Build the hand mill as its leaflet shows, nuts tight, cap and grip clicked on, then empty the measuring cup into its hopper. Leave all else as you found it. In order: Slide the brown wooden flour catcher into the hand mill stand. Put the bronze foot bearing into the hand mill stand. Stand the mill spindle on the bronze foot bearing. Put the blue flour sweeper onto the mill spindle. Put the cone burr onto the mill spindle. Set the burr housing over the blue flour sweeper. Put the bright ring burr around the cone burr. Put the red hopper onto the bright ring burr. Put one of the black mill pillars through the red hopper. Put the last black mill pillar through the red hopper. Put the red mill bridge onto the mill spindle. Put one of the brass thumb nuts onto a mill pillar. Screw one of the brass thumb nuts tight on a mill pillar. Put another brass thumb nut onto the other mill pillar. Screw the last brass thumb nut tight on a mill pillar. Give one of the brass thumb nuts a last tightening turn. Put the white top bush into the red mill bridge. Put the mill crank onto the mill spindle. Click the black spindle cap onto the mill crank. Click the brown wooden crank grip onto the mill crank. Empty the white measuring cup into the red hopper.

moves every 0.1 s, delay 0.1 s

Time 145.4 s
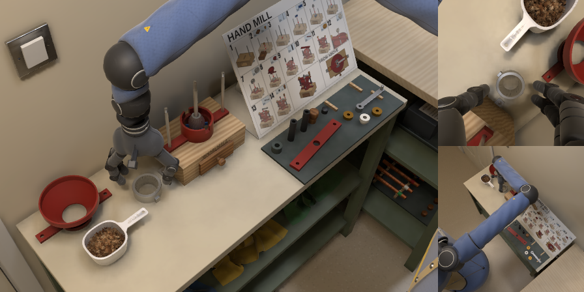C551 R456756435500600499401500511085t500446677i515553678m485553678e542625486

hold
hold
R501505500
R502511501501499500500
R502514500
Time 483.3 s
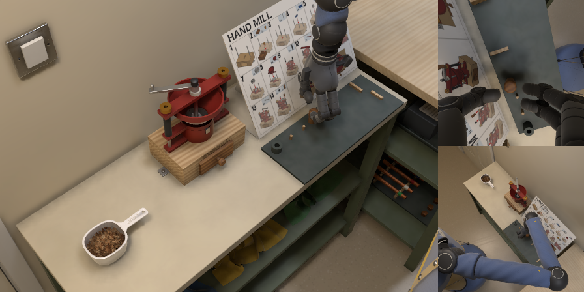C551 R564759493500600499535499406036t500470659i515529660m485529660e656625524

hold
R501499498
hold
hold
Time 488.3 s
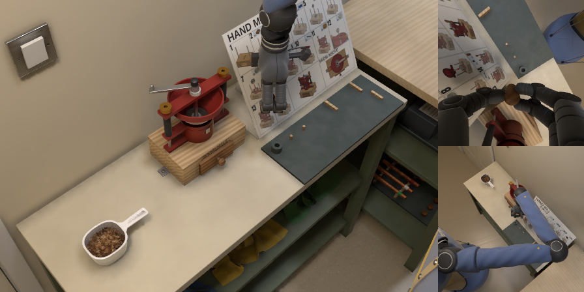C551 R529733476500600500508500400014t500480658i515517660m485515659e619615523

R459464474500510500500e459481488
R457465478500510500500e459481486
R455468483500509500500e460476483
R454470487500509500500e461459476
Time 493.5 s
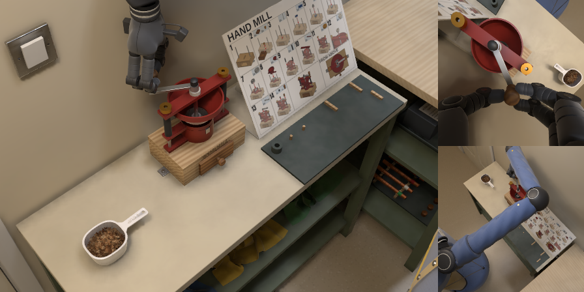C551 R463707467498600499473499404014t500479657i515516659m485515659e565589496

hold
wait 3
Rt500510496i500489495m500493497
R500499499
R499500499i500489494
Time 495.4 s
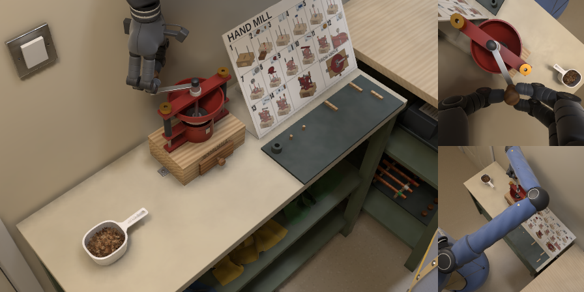C551 R463707466498600499473499404014t500479658i515516660m485515659e566589496

R501500501
R500500501
R499500500
R499500499
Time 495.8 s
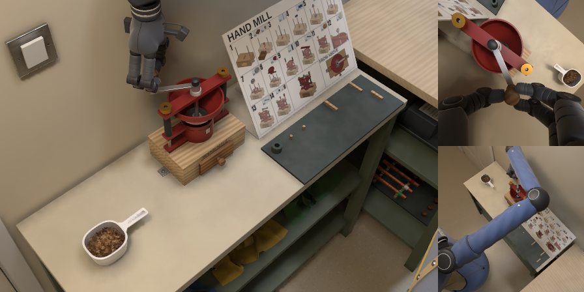C551 R463707467498600499473498404014t500480658i515517660m485515659e566589497

R499500498500500500500
R500501498
hold
R501501498t500511495i500487493m500491496
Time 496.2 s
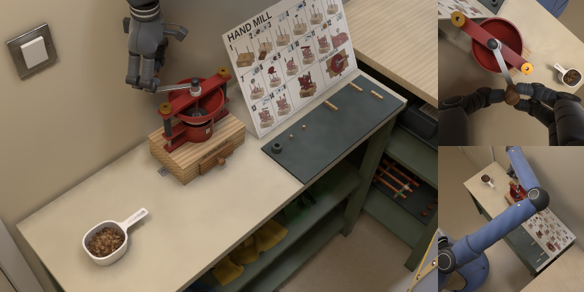C551 R463708467498600499473498404014t500480658i515517660m485515659e566590496

R501501497t500510496i500488494m500492496
R501502497
R501503498
R501504498
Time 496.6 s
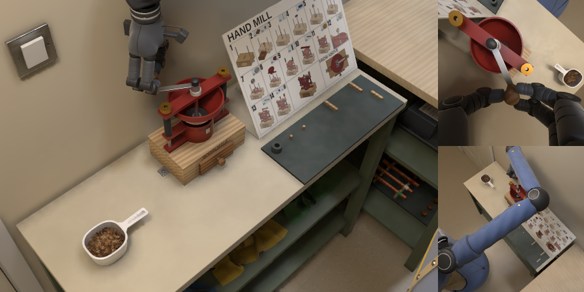C551 R463709466498600499473498404014t500479658i515517660m485515659e565590497

hold
R500501498
Rt500512494i500487493m500491496
R501501499t500511495i500488493m500492496
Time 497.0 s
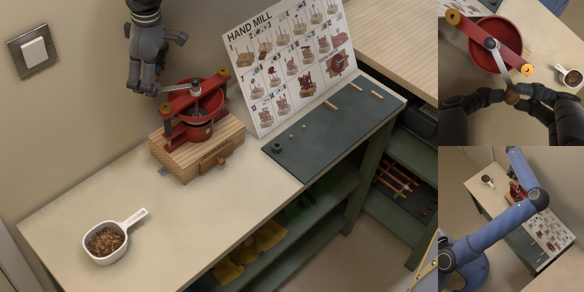C551 R463710466498600499473498404014t500479658i515517660m485515659e565591497

R501502499t500513494i500487493m500490496
R501502499t500514493i500485492m500489495
R501502499t500515492m500488494
R501499499
hold
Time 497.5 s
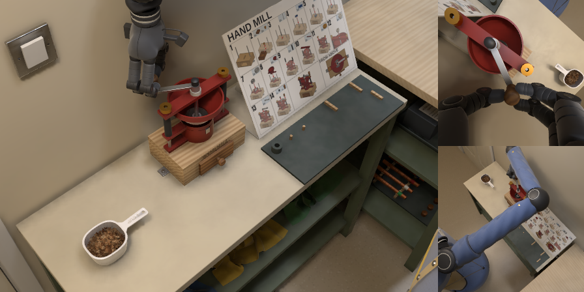C551 R463710466498600499473498404014t500480658i515517660m485515659e565591497

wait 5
R501500499
R501501499
hold
R502502499
hold
R500498499
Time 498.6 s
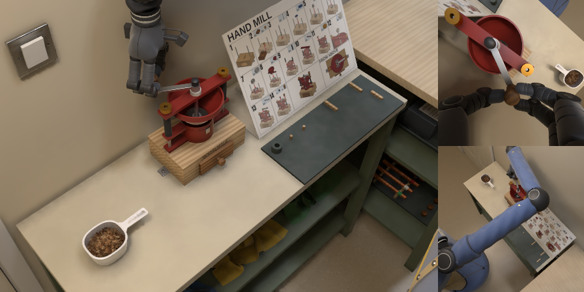C551 R463711466498600499473498404014t500480658i515517660m485515659e565591497

R501498499
hold
hold
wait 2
R501501499
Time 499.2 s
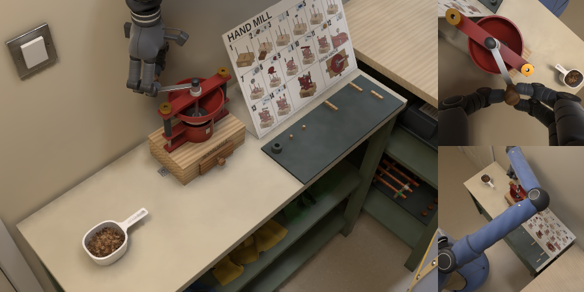C551 R463710466498600499473498404014t500480658i515517660m485515659e565591497

hold
R501502499
R501503499
R501503499
R501504499
R502505499
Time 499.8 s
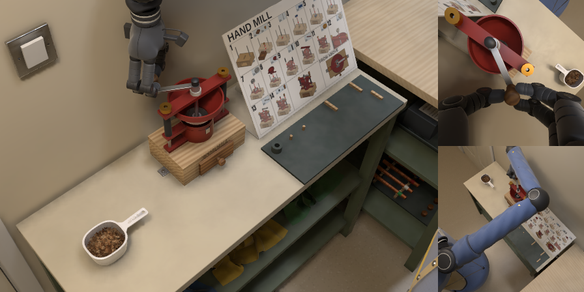C551 R463711466498600499473498404013t500480657i515517659m485515659e565592497

R502505499
R502506499t500514494i500485491
R502507499
hold
Rt500515492i500486494
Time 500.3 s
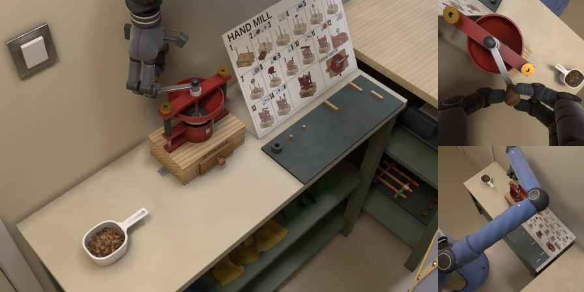C551 R463711466498600499473498404013t500480657i515517659m485515659e565592497

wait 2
R502504499t500507497i500493498m500494498
R502503499t500500501i500499500m500499500
R502501499t500499500i500501500m500501500
R503500499t500497500i500502500m500502500
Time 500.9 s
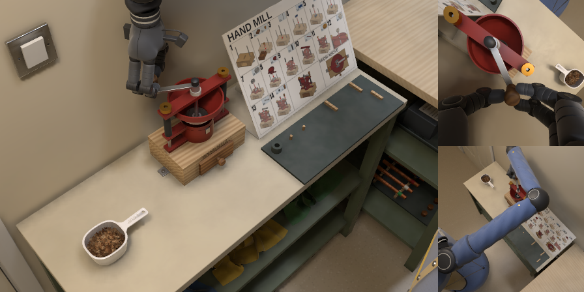C551 R462711466498600498473498404015t500479657i515517659m485515659e565592497

R502499499t500496500i500503500m500503500
R502498498t500492501i500508501m500511501
R501497498t500493501i500509501m500512501
R501495498t500497501m500511501
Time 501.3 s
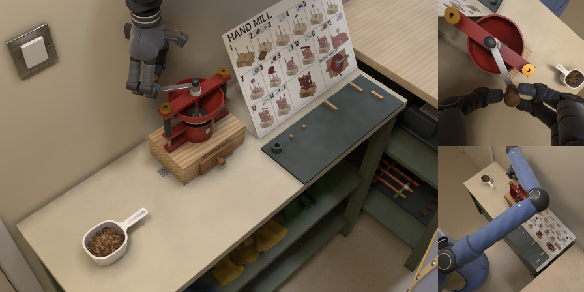C551 R463711467498600499473498404024t500474657i515521659m485520659e565592497

R500491498i500503500m500503500
R500487498
R500486499m500498500
R500487499
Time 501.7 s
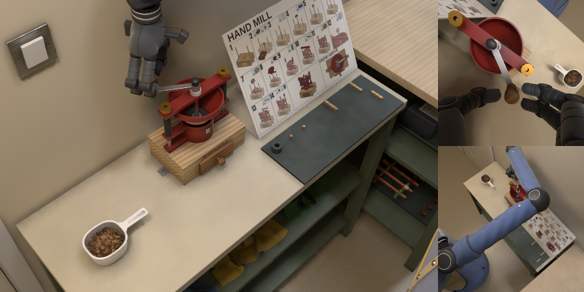C551 R463708467498600499473498404035t500471658i515528660m485529660e566591497

R500492498
R500496498
hold
hold
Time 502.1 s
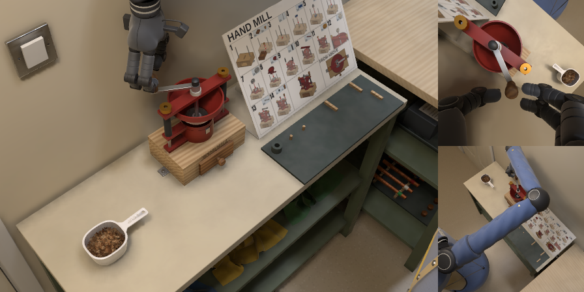C551 R463705467498600499473498404034t500471658i515528660m485528660e566589497

R500488497500499500500t500495500i500504500m500505500
R500476492501498501500t500490505i500513509m500513509e502487496
R497470479502493506500t500486514i500515516m500515516e508483498
R495473466503488511500t500477517i500524516m500523516e512488502
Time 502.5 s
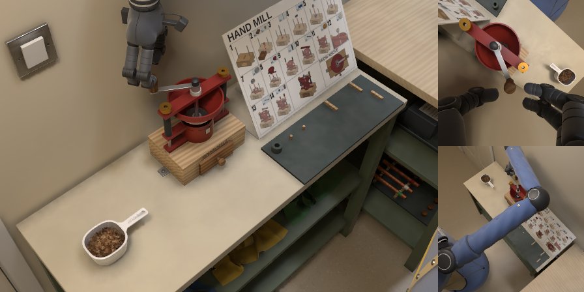C551 R462699465496600499475499403049t500464661i515536665m485536666e567586496

R492490457503484516500t500479512i500518509m500518509e514501509
R489511452501481519500i500513503m500513503e512515514
R489529455500482518500e507527516
R489538458499484516500e502536516
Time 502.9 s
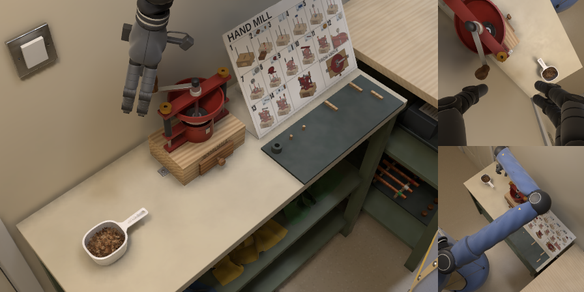C551 R458698446473596499500499400094t500441677i515557678m485557678e572584498

R488542460498485515500t500499499e499542515
R489544462497486514500e499545514
R490545465497487514500t500499500e499549513
R490546466496487513500e499552512
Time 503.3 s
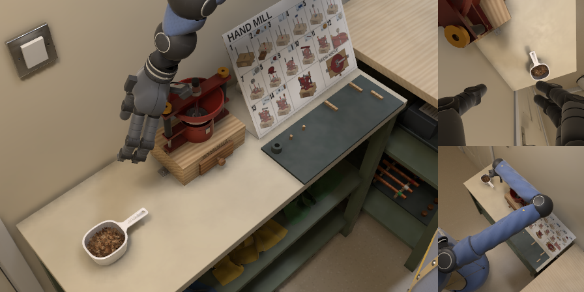C551 R452716430455589490521500402096t500440676i515559678m485558678e570599502

R489547466495487513500e498555510
R489547465495487513500
R489546464494487513500
R488544463494486513500
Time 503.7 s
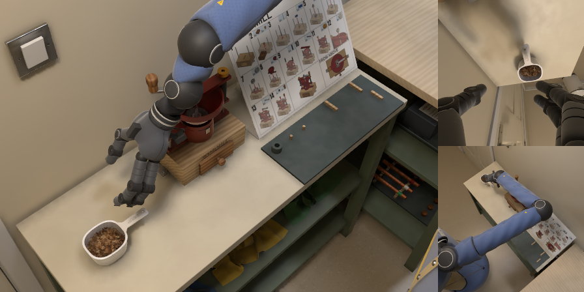C551 R447735415444579475540500408097t500440677i515559678m485558678e567619505

R488538464493487513500
R489531465493489512500e496548496
R491522472495492508500
R494512479498496504500
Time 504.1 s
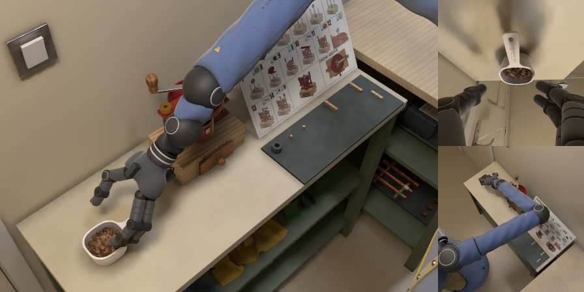C551 R441750399438567459555500417097t500440677i515559678m485558678e565641505

R497505488
R499501496
hold
hold
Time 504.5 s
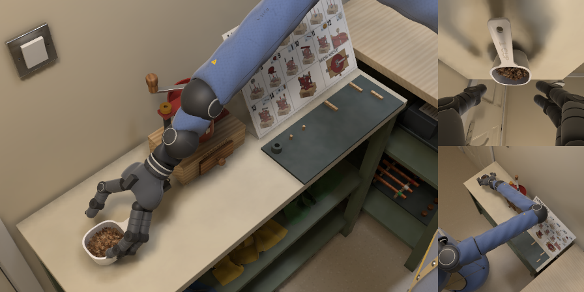C551 R440752396437565457557500418097t500440677i515559678m485558678e563646503

hold
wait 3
R500500499
hold
R500499498
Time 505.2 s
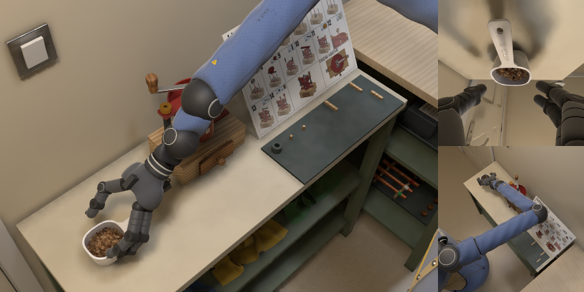C551 R440752396437565457557500418097t500440677i515559678m485558678e563646503

hold
hold
R500507499
R500516499
R500520499
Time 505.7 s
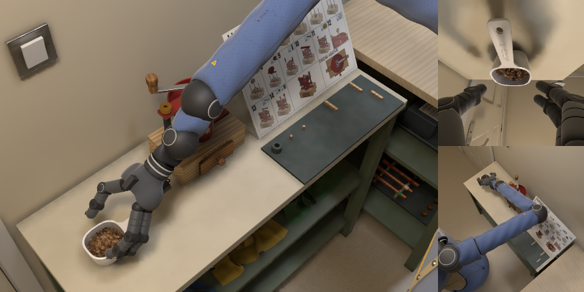C551 R440753395437565457557500418097t500440677i515559678m485558678e562647502

R500517499500500501500e498512497
R501515499
R500512499
R500507499
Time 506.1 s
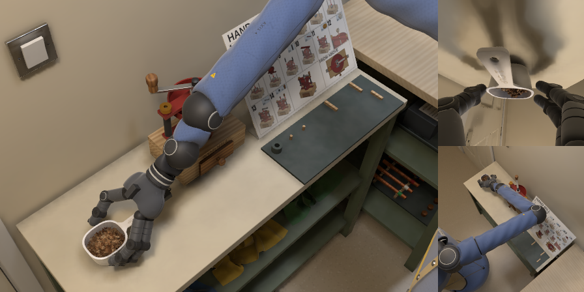C551 R439762396437564457557500418097t500440677i515559678m485558678e562652501

hold
hold
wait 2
R500500498
R500501498
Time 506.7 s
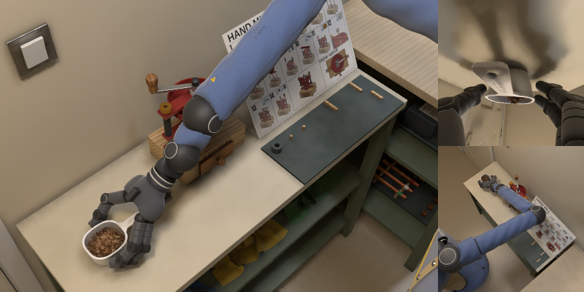C551 R439764396437564457557500418097t500440677i515559678m485558678e562654501

R501501499
hold
R501500499
R500501499
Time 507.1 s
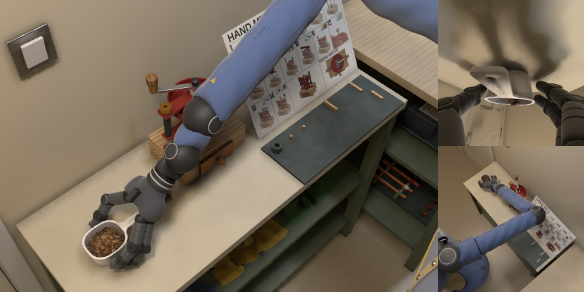C551 R439764396437564457557500418097t500440677i515559678m485558678e562654501

R500501499
hold
R500500498
hold
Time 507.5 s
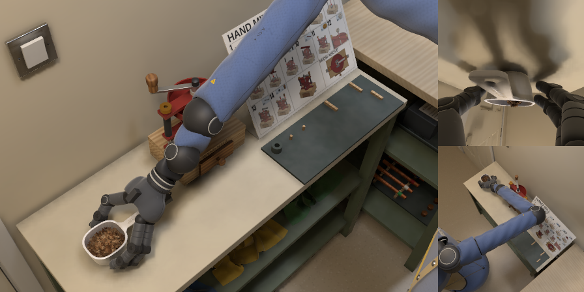C551 R439765396437564457557500418097t500440677i515559678m485558678e561655501

hold
hold
Rt500517500i500487500m500487500
hold
Rt500516500i500488500m500488500
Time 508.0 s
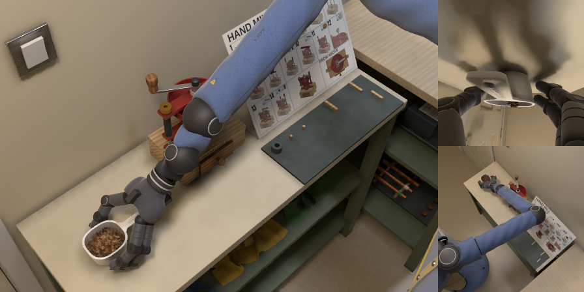C551 R439765395437564457557500418091t500443677i515556678m485556678e561655501

Rt500515499i500490500m500489500
Rt500517498i500491500m500488499
Rt500518497i500491500
Rt500518497
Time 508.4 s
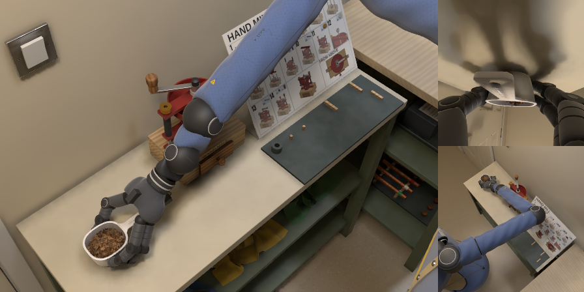C551 R439765395437564457557500418073t500453677i515547678m485551678e561655501

Rm500487499
Ri500490499
hold
hold
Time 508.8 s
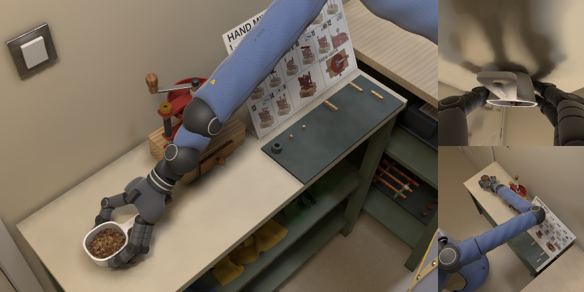C551 R439765395437564457557500418073t500454677i515547679m485552678e561655501

hold
hold
hold
R501486500
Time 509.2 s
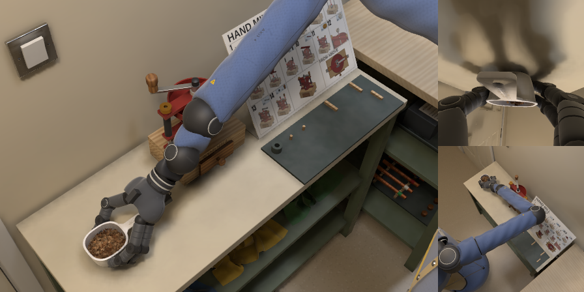C551 R439765395437564457557500418073t500454677i515547679m485552678e561655501

R503473501500501500500
R511464508500503500500e513475512
R520460516500505499500e522471517
R527459521500508498500
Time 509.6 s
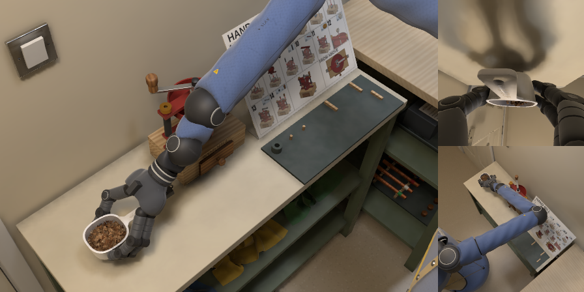C551 R441756397436564458555500416073t500455677i515547679m485552678e564649503

R529461522500511497500
R529463522499513497500e531475518
R530464523499514497500e530474516
R532465523499515497500e530474514
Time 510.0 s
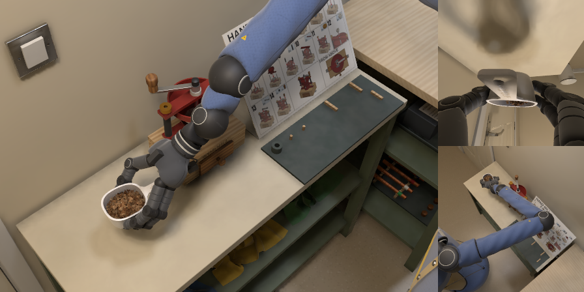C551 R453740407432566468541498409073t500455677i515547679m485552678e578637512

R533467524499515496500e529474512
R533468525499516496500e528473510
R534472526499517496500e527472508
R535475526499518496500
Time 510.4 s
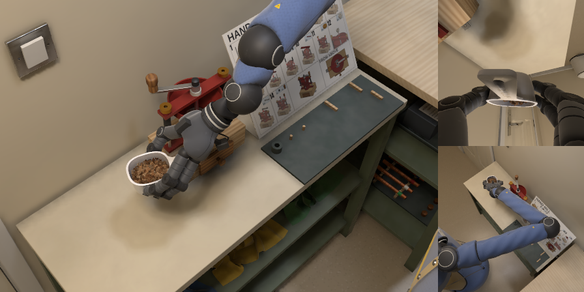C551 R468726419430569482520494402073t500455677i515547679m485552678e590626517

R536477527498519496500
R538482529498520496500e521474503
R539487529498521496500e519474502
R539492530497521496500e519480502
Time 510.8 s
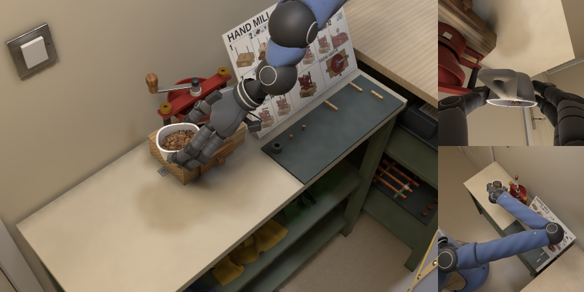C551 R484717431431572498492490401073t500455677i515547679m485552678e601615519

R538497529497519496500e521485503
R533501526496513495500e528494505
R524502521493508493500e536499507
R512501514489504491500e534500506
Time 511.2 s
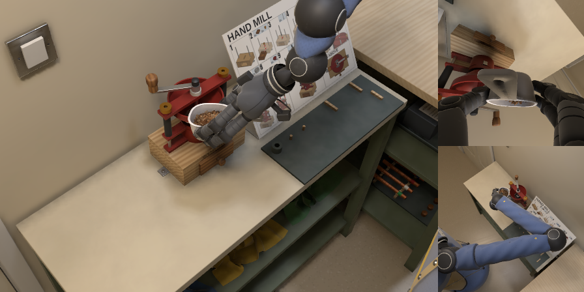C551 R500716444436576511467486407073t500455677i515547679m485552678e611609520

R502498507485501489500
R497496504483500488500
R496494504482500488500
R496493504483500488500
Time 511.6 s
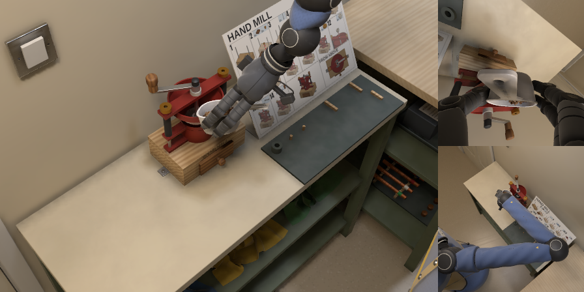C551 R503716448448585496461472412073t500455677i515547679m485552678e622609522

R497494504484500489500e508501501
R497495503487500492500e506502501
R498496502490500494500e505503501
hold
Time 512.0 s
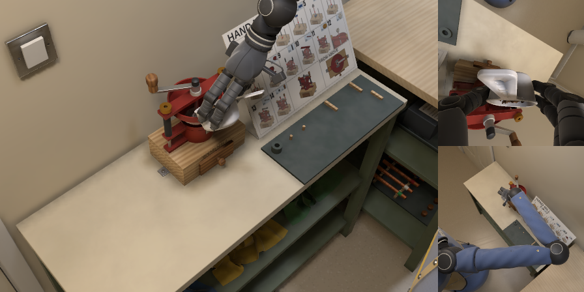C551 R502714450461589476456459420073t500455677i515547679m485552678e626609523

hold
hold
hold
hold
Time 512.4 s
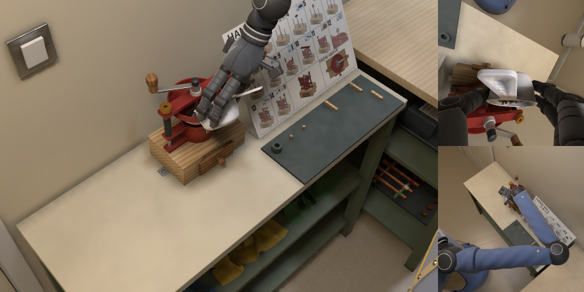C551 R502714450463589472455457422073t500455677i515547679m485552678e626609523

hold
hold
hold
hold
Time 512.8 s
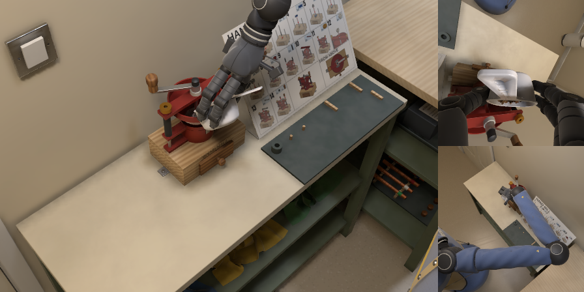C551 R501714450463589472455457422073t500455677i515547679m485552678e626609523

hold
hold
hold
hold
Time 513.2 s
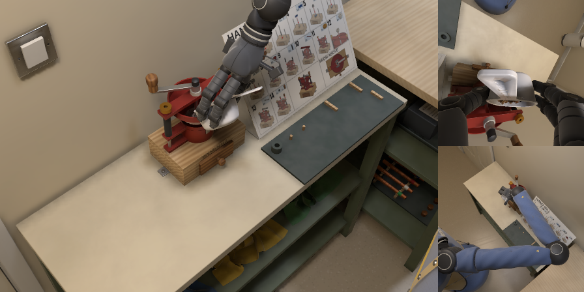C551 R501714450463589472455457422073t500455677i515547679m485552678e626609523

hold
hold
hold
hold
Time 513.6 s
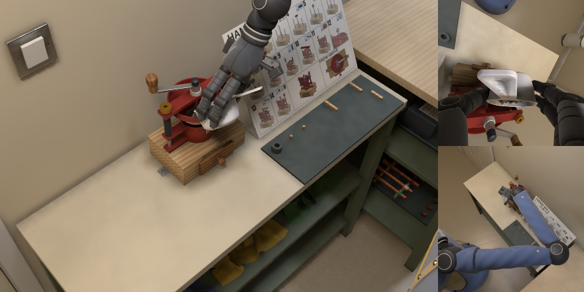C551 R501714450463589472455457422073t500455677i515547679m485552678e626609523

hold
hold
hold
hold
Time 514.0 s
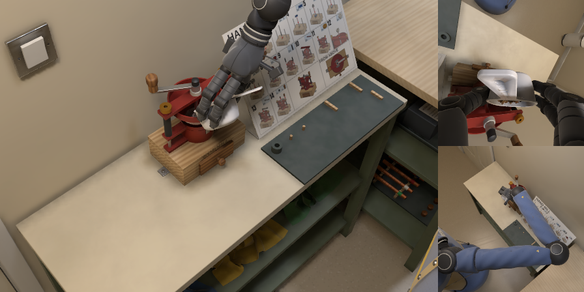C551 R501714450463589472455457422073t500455677i515547679m485552678e626609523

hold
hold
hold
hold
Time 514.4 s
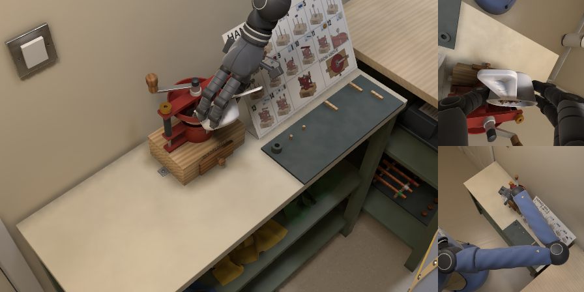C551 R501714450463589472455457422073t500455677i515547679m485552678e626609523

hold
hold
hold
hold
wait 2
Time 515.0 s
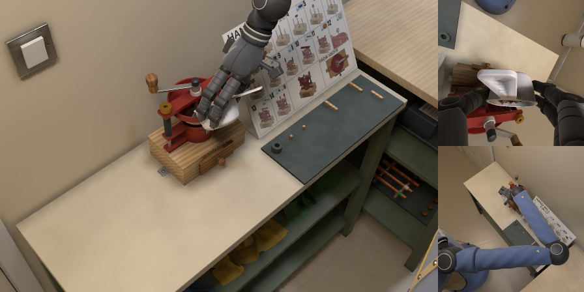C551 R501714450463589472455457422073t500455677i515547679m485552678e626609523

hold
hold
hold
hold
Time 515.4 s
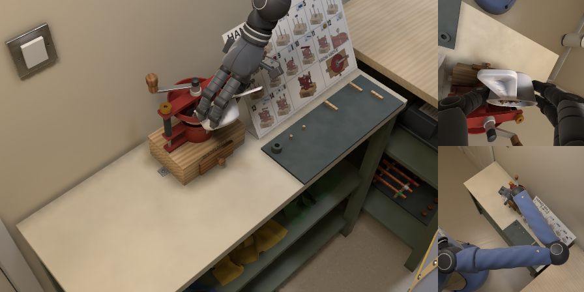C551 R501714450463589472455457422073t500455677i515547679m485552678e626609523

hold
hold
hold
hold
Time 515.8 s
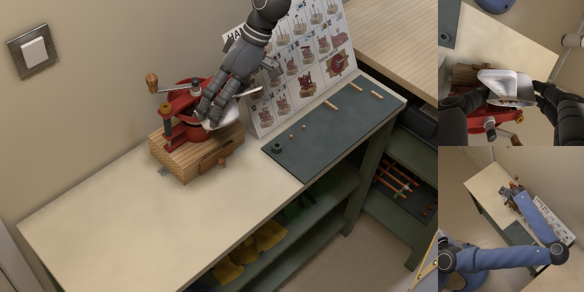C551 R501714450463589472455457422073t500455677i515547679m485552678e626609523

hold
hold
hold
R499498500497500498500
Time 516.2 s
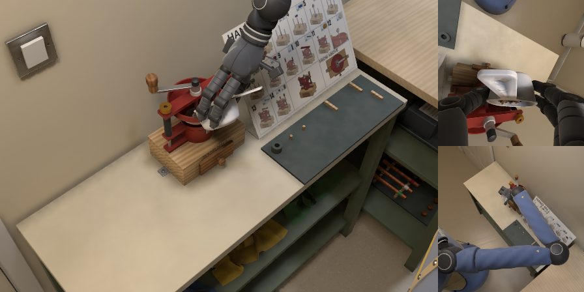C551 R501714450463589472455457422073t500455677i515547679m485552678e626609523

R499497501493500496500
R498497501492500495500
R498497502492500495500
R498497501493500495500
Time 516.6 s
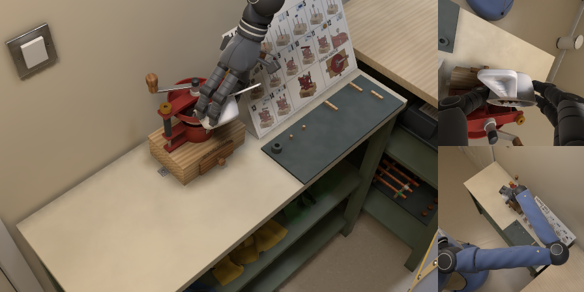C551 R501714451467588465453453426073t500455677i515547679m485552678e626610523

R499497501494500496500
R499497501494500496500
R499498500494500497500
R499498500495500497500
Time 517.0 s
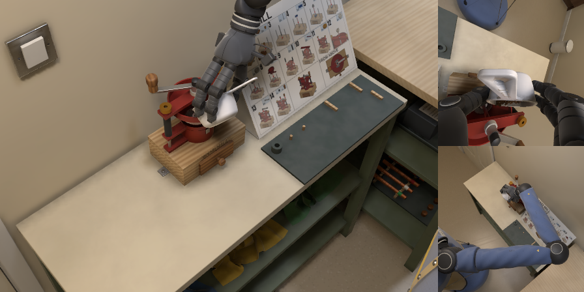C551 R500713452473586457449449430073t500455677i515547679m485552678e625611523

R499498501495500497500
R498497501495501497500
R498498500495501497500
R498498500495501496500
